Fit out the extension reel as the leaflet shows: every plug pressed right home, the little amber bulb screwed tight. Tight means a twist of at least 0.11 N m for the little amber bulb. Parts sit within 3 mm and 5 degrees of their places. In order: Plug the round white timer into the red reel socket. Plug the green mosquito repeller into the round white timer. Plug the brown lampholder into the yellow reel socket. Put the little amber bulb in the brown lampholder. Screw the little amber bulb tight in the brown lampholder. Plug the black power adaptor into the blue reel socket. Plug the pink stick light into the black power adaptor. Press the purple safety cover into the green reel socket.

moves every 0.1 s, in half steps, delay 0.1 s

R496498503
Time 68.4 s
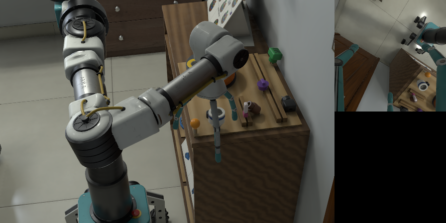C540 R523728492500600500484500599175t500404700i583548700m417548700e460671433

B500503500
B499511500
B499522500
B498534500
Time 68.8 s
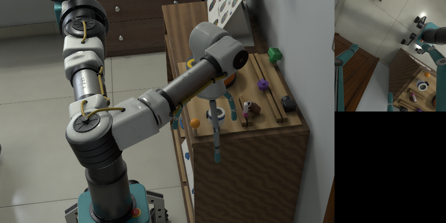C540 R523729494500600501484499599175t500404700i583548700m417548700e459671437

B497544500
B497552500
B497558499
R500496504 B496562499
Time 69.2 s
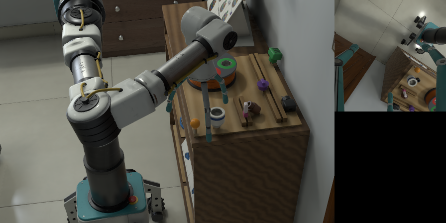C540 R517728518500600500484500599175t500404700i583548700m417548700e456671459

B495565500
B496566500
B496564500
B496561500
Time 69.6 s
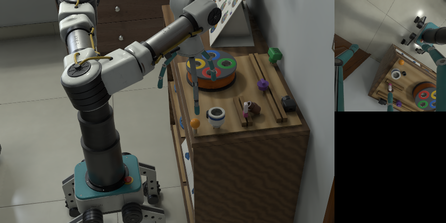C540 R511728546500600500484500599175t500404700i583548700m417548700e448671486

B496557499
B497550499
B498542500
B498532500
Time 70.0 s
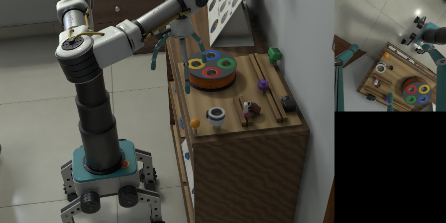C540 R506728568500600500484500599175t500404700i583548700m417548700e442671508

B498522500
B499510500
hold
hold
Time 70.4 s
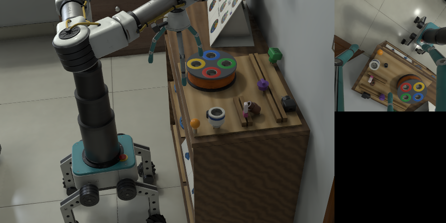C540 R505728573500600500484500599175t500404700i583548700m417548700e440671513

hold
hold
hold
R496494511
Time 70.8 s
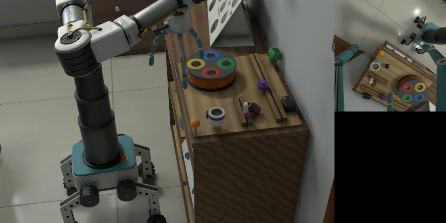C540 R505728571500600500485500599175t500404700i583548700m417548700e441671513

hold
hold
hold
R512514500500482500500t500501500i499500500m501500500
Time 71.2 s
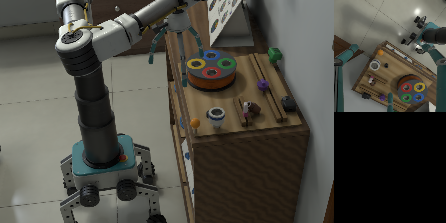C540 R505728572500600500484500599175t500404700i583548700m417548700e441671514

R526530499500464500500t500507500i494497500m506497500
R538542498500452500500t500512500i490494500m510494500
R542546499500448500500t500511500i490494500m510494500
R543544497500448500500t500511500i491494500m509494500
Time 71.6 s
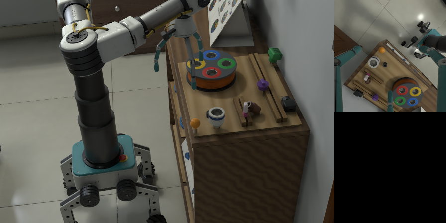C540 R512736572499600500457500590153t500417700i572541700m428541700e445672514

R543544497499448497500t500511500i491494500m509494500
R543544497499448497500t500511500i491495500m509495500
R541544496499448497500t500511500i490495500m510495500
R540544498500448500500t500511500i490495500m510495500
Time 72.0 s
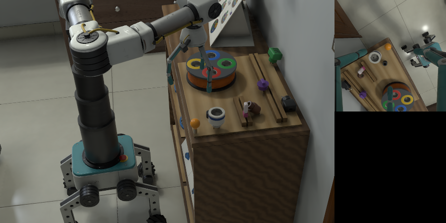C540 R519743571500600500434500575129t500430700i561535700m439535700e450673515

R541544496500448500500t500511500i490495500m510494500
R542546499501448498500t500511500i490494500m510494500
R540546498499448497500t500511500i490494500m510494500
R539548497499448497500t500511500i490494500m510494500
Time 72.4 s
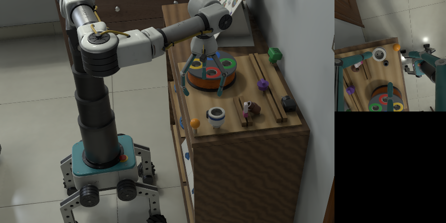C540 R526751570499600500414499551099t500445700i548528700m452528700e455676517

R538548498499448497500t500512500i490494500m510494500
R536550497501448498500t500503500i496498500m504498500
R533550498501448498500t500513498i483490497m517490497
R526554499498448499500t500503500i497498500m503498500
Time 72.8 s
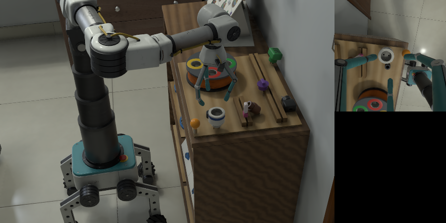C540 R533760569500600501402499522074t500456699i537522699m463521699e460678519

R516554500498450499500t500511498i489493498m511493498
R508538502498466499500t500496501i505503501m495503501
R502518501501482498500
hold
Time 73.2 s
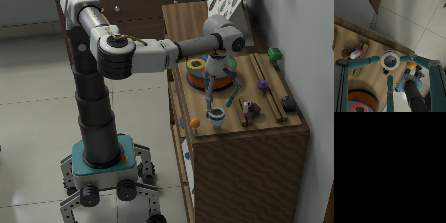C540 R536768569500600500400500499068t500459699i534520699m466520699e463680520

Rt500499500
Rm499501500
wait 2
R496496503
R495494504
hold
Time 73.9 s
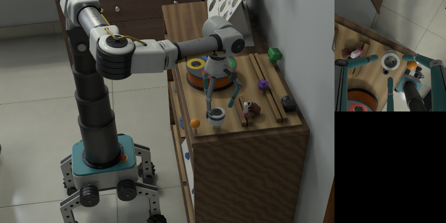C540 R536768569500600500400500498071t500458700i536521699m464521699e462680520

R495494504
hold
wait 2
R497516501500496500500
R498532499500494500500
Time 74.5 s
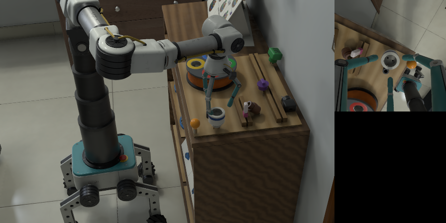C540 R536768569500600500400500498071t500458700i536521699m464521699e462680520

R498542499e505504503
R497538501498496499500
R496532503
R496528503
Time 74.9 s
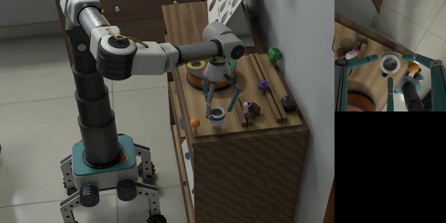C540 R536774569500600500400500495071t500458700i536521699m464521699e463681521

R497518501500500500500
R499508502
hold
Rt500503500i498499500m502499500
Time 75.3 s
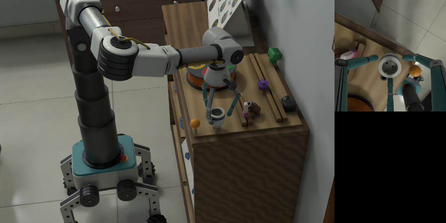C540 R536778569500600500400500495071t500458700i536521699m464521699e464682521

Rt500505500i496498500m504497500
Rt500505500
Rt500505500i496498500m504498500
Rt500505500i496497500m504498500
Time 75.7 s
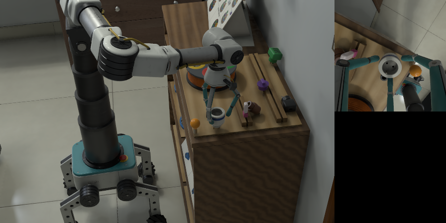C540 R536778569500600500400500495063t500463700i533519699m467519699e464682521

Rt500505500i496497500m504498500
Rt500505500i496497500m504498500
Rt500501500i500500501m504498500
Rt500503499i496498499m504497499
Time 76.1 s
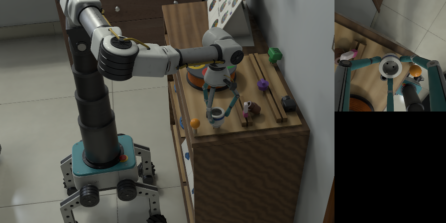C540 R536778569500600500400500495055t500467700i530517700m471517700e464682521

Rt500507498i490494497m508495498
Rt500508498
Ri491495498
Rm509495498
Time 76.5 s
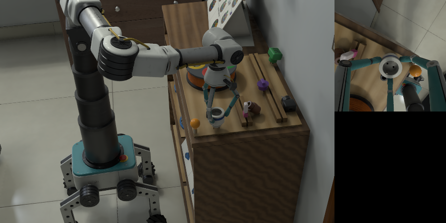C540 R536778569500600500400500495053t500468699i528517699m471517699e464682521

Rt500506499
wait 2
R496478503500502500500t500512497i485490496m516492496
R498458508500506500500t500520495i475485492m525486492
R499440530500516500500t500522494i472483491m528484491
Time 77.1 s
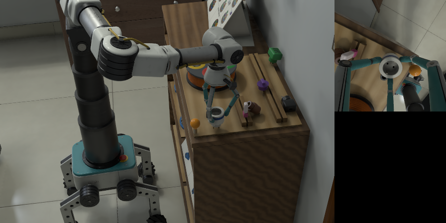C540 R536775569500600500400500497052t500469699i528517699m472517699e463681521

R500436557500526500500m528484491
R499440587500536500500
R500448606500542500500t500520495i471483490m528485491
R499456616502544501500e564504536
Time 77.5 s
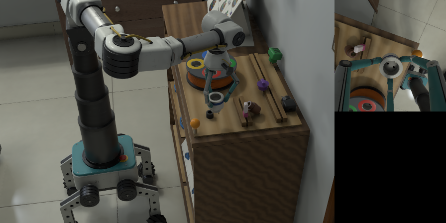C540 R536766581500600500401500515051t500470698i528517699m472516699e469681523

R500462622501544503500
R500466622501544503500
R499470624501544503500
R499470624502544501500
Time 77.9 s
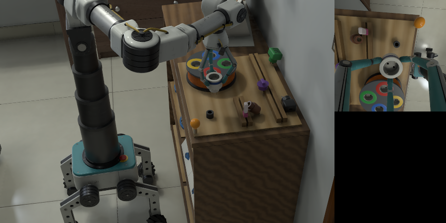C540 R536760602499600501409499541051t500470698i528517699m472516699e482683532

R500474622502544501500
R499480619500542500500e570508567
R498488614500542500500m529486491e564508566
R499506596500536500500e552512559
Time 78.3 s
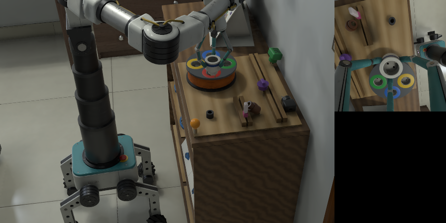C540 R537757623499600501422499563051t500470698i528517699m472516699e495684544

R499520571502530501500e534514542
R498520540502520501500
hold
R497500505
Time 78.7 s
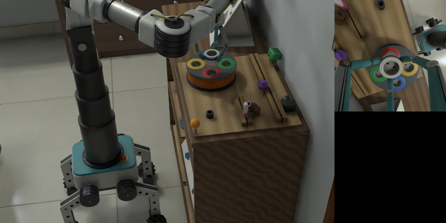C540 R537760632499600502432498573051t500470698i529516699m472516699e500686550

hold
hold
R497498501
R497502501
R497506501
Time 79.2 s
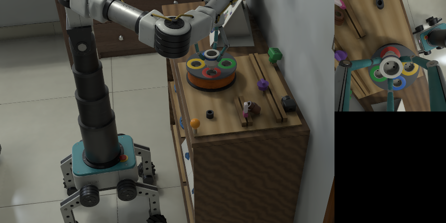C540 R537760632499600502432498573051t500470698i529516699m472516699e500686550

R497510501499502502500
R498512499
R497512501
R497512501
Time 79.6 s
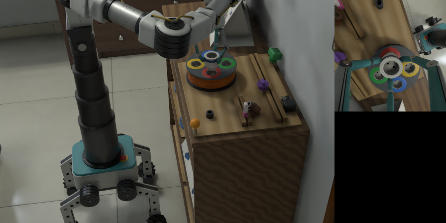C540 R537762631498600502433497574051t500470698i529516699m472516699e500687550

R497510501t500519495i470484490m529487490
R497510501
R497510501
R497512501
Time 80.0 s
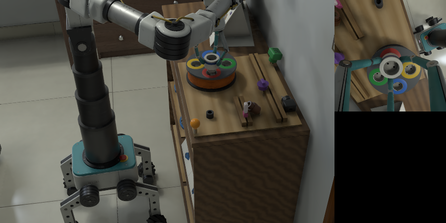C540 R537765631498600502433497574051t500470698i529517699m473517699e500688550

R497512501
R496512503
R496510503
R496510503
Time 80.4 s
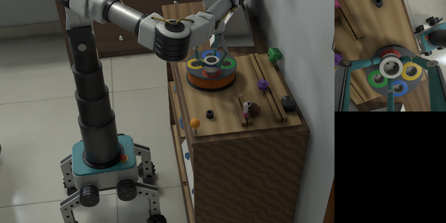C540 R537767631498600502433497574051t500470698i529517699m473517699e500689550

R499506502
Rt500519496i470485491
hold
hold
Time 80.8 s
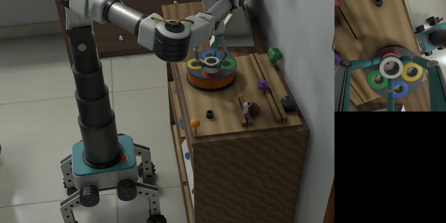C540 R537768631498600502433497574051t500470698i529517699m473517699e500689550

R496502503
R496506503
R496510503
R496514503
R497514501
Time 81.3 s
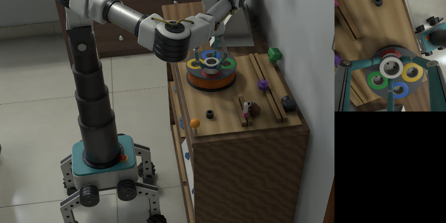C540 R537769631498600502433497574051t500470698i529517699m473517699e500690551

R497514501
R497516501
R497520501i469486490m529486491
R497522501
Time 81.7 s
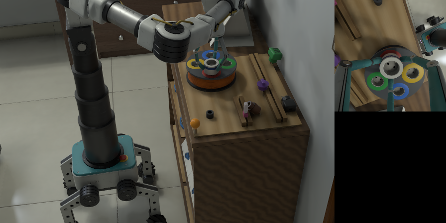C540 R537771631498600502433497574051t500471698i529517699m473517698e500691551

R497522501
R497524501
R497528501t500520494i472483491m526483491
R499498502
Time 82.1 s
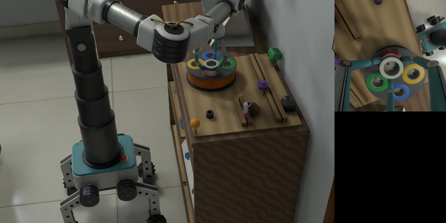C540 R537772631498600502433497574050t500471698i529517698m473516698e500691551

hold
hold
hold
hold
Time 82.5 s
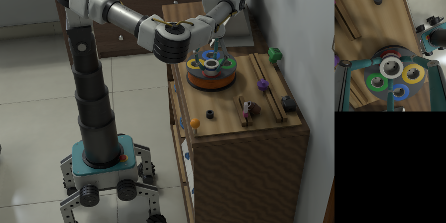C540 R537771631498600502433497574051t500471698i529517698m473516698e500691551

hold
R496500503t500513497i481489495m517490495
Rt500503499i495497499m504497499
Rt500499500i501500500m499500500
Rt500499500i501501500m499501500
Rt500499500i501501500m499501500
Rt500498500i502501500m498501500
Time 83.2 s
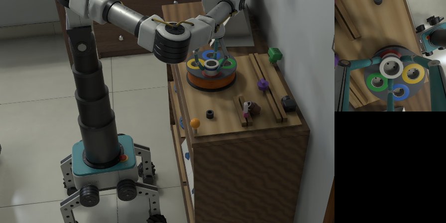C540 R537771631498600502433497574056t500468698i531518699m471518698e500691551

Rt500492500i506503500m494503500
Rt500491501i505503501m494503501
Ri503502501
Rm498501501
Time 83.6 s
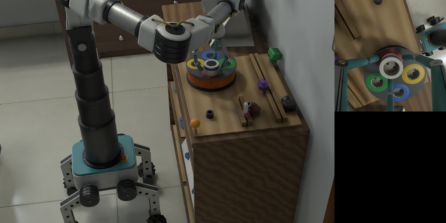C540 R537772632498600502433497574071t500459699i537521699m464521699e500691551

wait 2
R499468502t500495501i503502500m496502500
R504440505t500494501i504503500m495502500
R533430519500502496500m496502500
R564442536501502494500
